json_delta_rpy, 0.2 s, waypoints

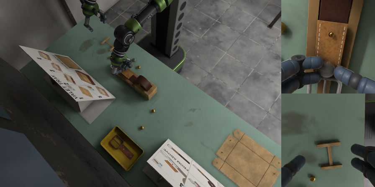R 427 -80 128, -2 0 -100, -100 -2 2, 69, tips 0 -43 145, 12 42 146, -12 42 146. L 505 195 35, -2 0 -100, 100 8 -2, 15, tips 0 16 129, 12 -15 131, -12 -16 131. Base. Camera 757 661 903, -23 -31 -92, -70 71 -6

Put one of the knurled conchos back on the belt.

{"right": {"position": {"x": 0.2, "y": 0.1, "z": -0.1}, "grip": 0.55, "thumb": {"thumb_x": 0.0, "thumb_y": -0.3, "thumb_z": 0.0}, "index": {"index_x": 0.0, "index_y": 0.3, "index_z": 0.0}, "middle": {"middle_x": 0.0, "middle_y": -0.1, "middle_z": 0.0}}, "left": {"position": {"x": 0.0, "y": -0.4, "z": 3.3}, "rotation": {"roll": 0.0, "pitch": 0.1, "yaw": 19.5}, "grip": 0.17, "thumb": {"thumb_x": 0.0, "thumb_y": 4.0, "thumb_z": 0.0}, "index": {"index_x": 0.0, "index_y": -4.0, "index_z": 0.0}, "middle": {"middle_x": 0.0, "middle_y": -4.0, "middle_z": 0.0}}, "base": {"forward": -0.1, "left": 0.0, "turn_left": 0.0}}
